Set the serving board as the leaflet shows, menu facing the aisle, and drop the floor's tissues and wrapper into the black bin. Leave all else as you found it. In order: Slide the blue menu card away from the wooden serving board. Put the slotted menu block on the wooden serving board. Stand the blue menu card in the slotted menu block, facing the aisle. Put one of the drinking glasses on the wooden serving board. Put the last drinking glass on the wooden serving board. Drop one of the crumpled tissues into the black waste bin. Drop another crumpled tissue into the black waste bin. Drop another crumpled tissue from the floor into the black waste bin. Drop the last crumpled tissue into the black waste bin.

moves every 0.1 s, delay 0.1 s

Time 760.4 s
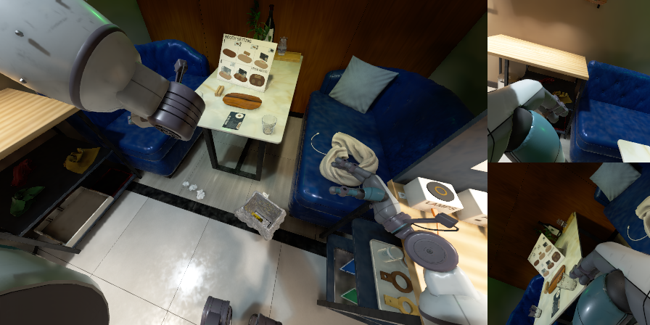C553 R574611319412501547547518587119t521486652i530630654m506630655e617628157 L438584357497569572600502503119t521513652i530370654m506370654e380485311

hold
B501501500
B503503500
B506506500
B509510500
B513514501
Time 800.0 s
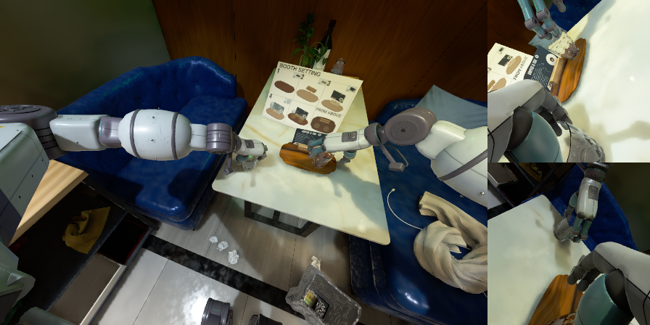C553 R579626341510595530404501528094t521500653i530615654m506615654e660566228 L508643363496594535405507470070t521491654i529402655m506399655e374569319

R485508449498491502500 Lt500502500i500505500
R485508448498492502500 L500500500t500499500i500501500m500501500
R485508448498492503500 Lt500494499i500503499m500503499
R485508448498491503500 L500498500t501488499i500505499m500504499
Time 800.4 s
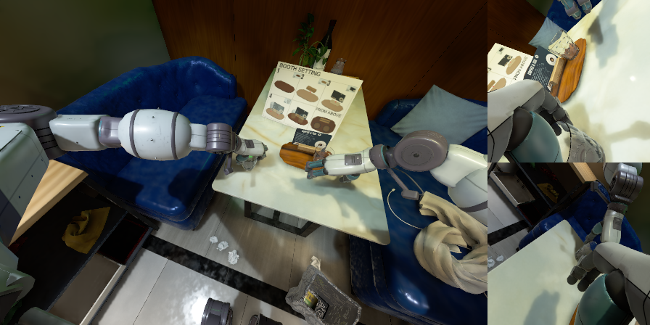C553 R572629320504596529401499516094t521500653i530615654m506615654e664564214 L508643362496594534405507470069t521491654i529404655m506400654e374569319

R485510449498490503500 L500489500t501488500i500507499
R485512449498490503500e503492474 L500479500t500488500i500510499m500505500
R486518451498491503500e502493477 L500475500t500488500i500511499
R487524454498490503500 L501478500
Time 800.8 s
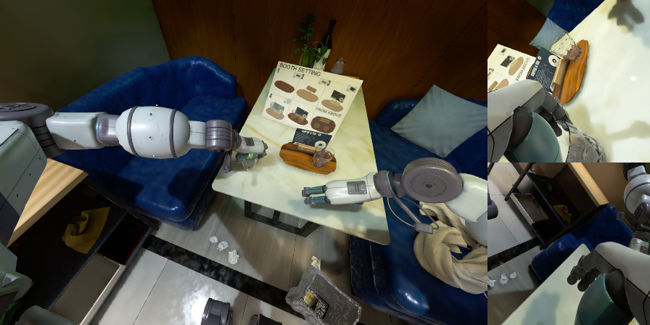C553 R567633301497596528400496504094t521500653i530615654m506615654e665561203 L508638362496594535405507470066t522489653i530404655m506402654e373566319

R489533460498489503500 L500486500t500487499
R491539467498489503500
R493546475498490503500
R495548481498491502500
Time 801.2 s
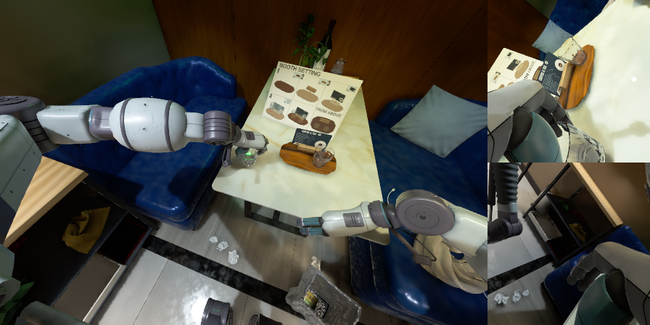C553 R562649285489596525401491488094t521500653i530615654m506615654e664564199 L508633362496594535405507470065t521489653i530405655m506403654e373564319

R497547488498492502500
R498541493499493501500e496517512
R499531496499495501500
R500520498499497500500
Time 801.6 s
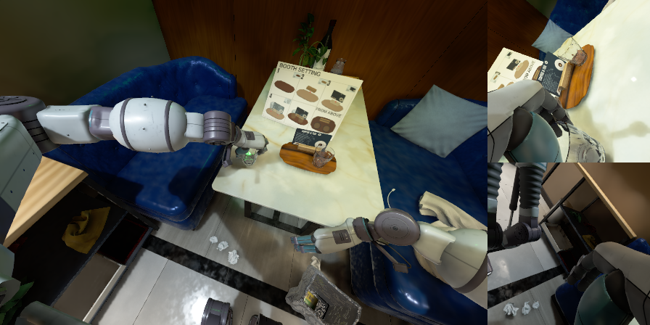C553 R560666281484596522403489478094t521500653i530615654m506615654e662572203 L508633362496594534405507470065t521489653i530405655m506403654e373564319

R500510499
hold
R500500500500500500500
hold
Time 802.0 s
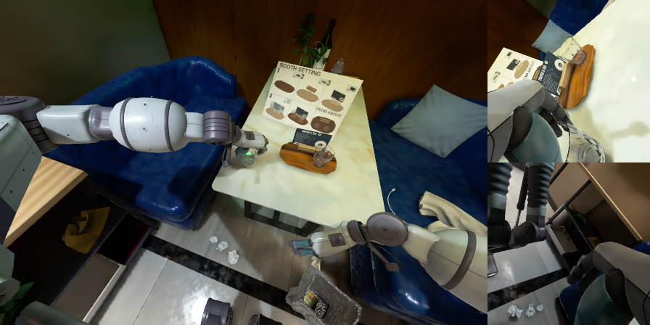C553 R560669281484596521403489477094t521500653i530615654m506615654e662573204 L508633362496594535405507470065t521489653i530405655m506403654e373564319

hold
L510500502
L521501504500499500500
L533501507
L541502509500498501500
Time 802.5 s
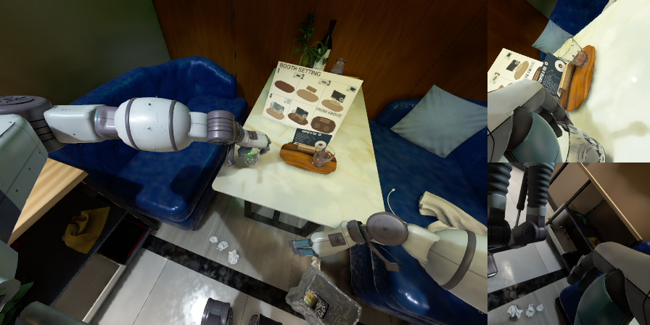C553 R560669281484597521403489477094t521500653i530615654m506615654e662573204 L515634364496594534405507470065t521489653i530405655m506403654e380566324

L548502509
L550502509501499500500e549510522
L551502510501498500500e549508520
L551501510e550507518
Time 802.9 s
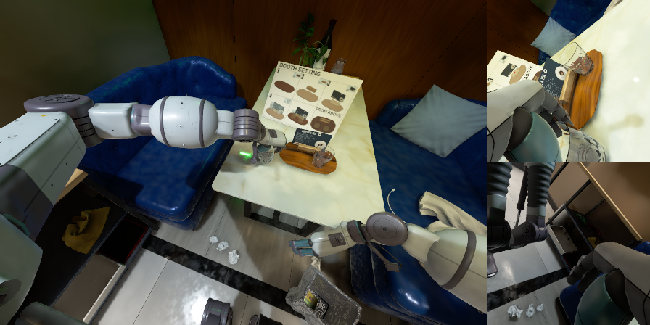C553 R560669281484597521403489477094t521500653i530615654m506615654e662573204 L533635368495594534406506468065t521489653i530405655m506403654e400570333

L551500509501498499500e550507516
L550498510
L545496509501499500500
L537495508501499500500
